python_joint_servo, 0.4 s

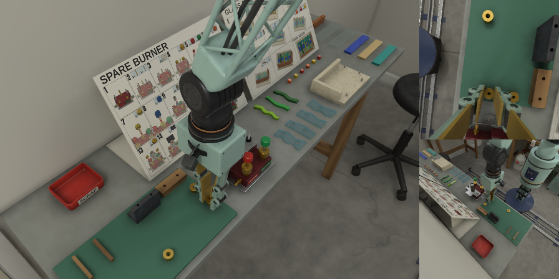R joints 6 42 113 0 25 -96, 732 -70 34, 0 0 -100, 100 0 0, 23. Torso joints 147. Camera 408 293 753, 46 -51 -73, -74 -67 0
arm.servo_j([0.100, 0.730, 1.974, 0.004, 0.441, -1.676])
arm.gripper.move(0.023)
torso.move(0.147)

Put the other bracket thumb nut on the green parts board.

arm.servo_j([0.100, 0.731, 1.974, 0.004, 0.440, -1.677])
arm.gripper.move(0.034)
